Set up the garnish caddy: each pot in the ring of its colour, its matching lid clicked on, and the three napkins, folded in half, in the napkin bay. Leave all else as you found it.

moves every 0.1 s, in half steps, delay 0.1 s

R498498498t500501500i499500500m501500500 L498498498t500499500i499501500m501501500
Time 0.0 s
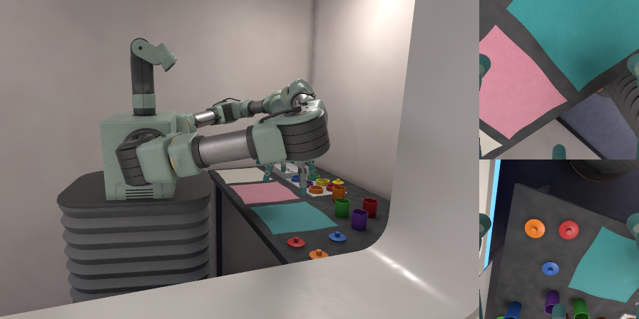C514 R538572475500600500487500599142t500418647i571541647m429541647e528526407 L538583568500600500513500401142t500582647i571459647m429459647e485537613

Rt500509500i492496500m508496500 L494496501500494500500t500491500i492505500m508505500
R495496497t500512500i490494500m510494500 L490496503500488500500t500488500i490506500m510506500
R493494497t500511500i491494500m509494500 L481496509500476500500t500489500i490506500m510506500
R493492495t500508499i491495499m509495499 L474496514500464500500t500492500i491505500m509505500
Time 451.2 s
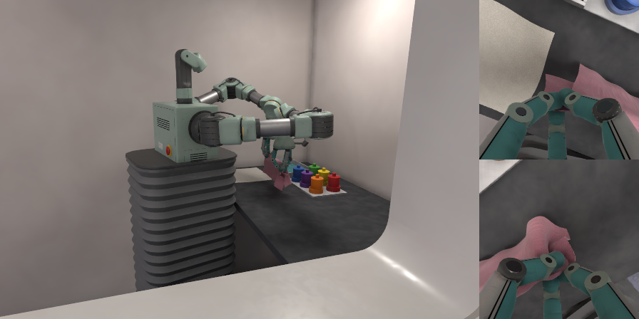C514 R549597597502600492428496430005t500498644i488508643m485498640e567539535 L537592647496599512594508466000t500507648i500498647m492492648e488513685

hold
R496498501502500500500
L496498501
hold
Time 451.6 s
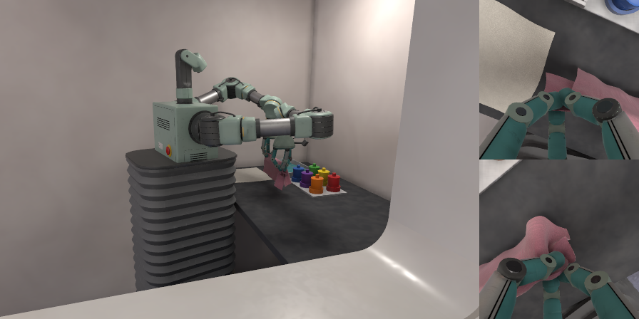C514 R549597597502600493428497430005t500498644i488508643m485498640e567539535 L537592647496599512594508466000t500507648i500498647m492492648e488513685

hold
hold
hold
R498496500
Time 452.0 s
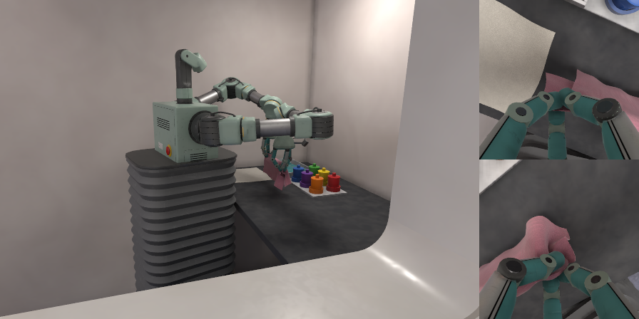C514 R548597598502600493428497430005t500498644i488508643m485498640e567539534 L537592647496599512594508466000t500507648i500498647m492492648e488513685

R498492502500498500500 L498494502
R501488506 L499490506
R501480510500496500500 L499482510502500500500
R502474514500496500500 L500478514
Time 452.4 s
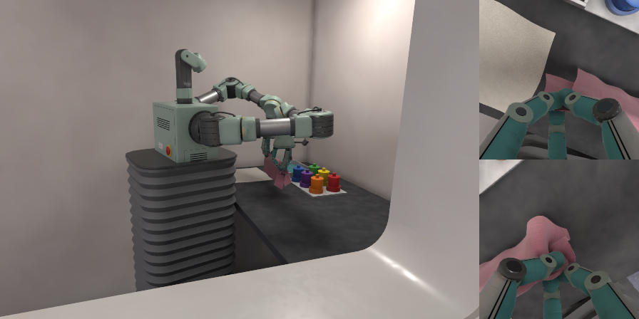C514 R549596598502600493429497430005t500498644i488508643m485498640e567539535 L537591648496599512594508466000t500507648i500498647m492492648e488513685

R503468518502494500500 L501470518
R505462521502494500500 L503466522502500500500
R508454529502492500500 L504460528
R511450533502490500500 L505456534502500502500
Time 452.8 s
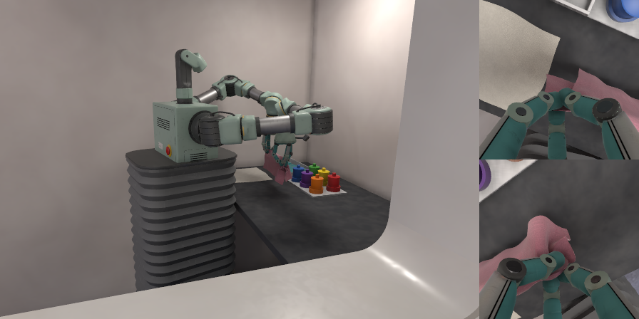C514 R550591601502600494431497427005t500498644i488508643m485498640e567536537 L538587651496599514594509466000t500507648i500498647m492492648e487510685

R512450539502490500500 L506456540502502502500
R513456545504488497500 L506460544502502502500
R514462551504488497500 L507464549502502502500
R516468554504486497500 L508470551502502502500
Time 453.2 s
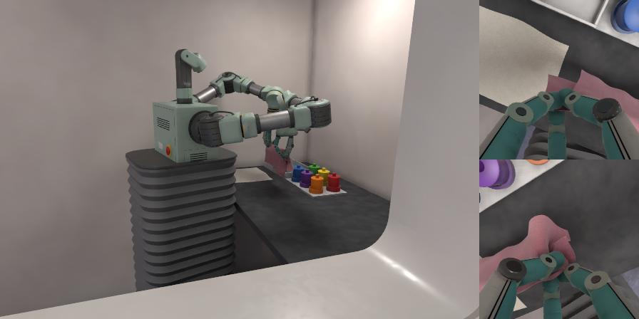C514 R553583608503600496436499423005t500498644i488508643m485498640e566530541 L539580657495599515593510465000t500507648i500498647m492492648e484506685

R516474556504486497500 L508476555502504502500
R515480558506484497500 L508482557501504504500
R515486558505484495500 L508486557501504504500
R515488560505484495500 L508486557501504504500
